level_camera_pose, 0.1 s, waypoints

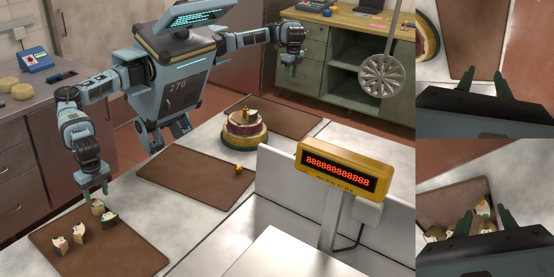R -398 931 1078, 0 100 1, 71 -1 70, 56. L 388 791 1771, 0 100 0, 75 0 66, 44. Base. Camera 1003, 0 54 84, 100 1 0
R400733520500600501571499570056 L597698693500600500575500566044 B500500500

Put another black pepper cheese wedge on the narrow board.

R400733519500600500571500570056
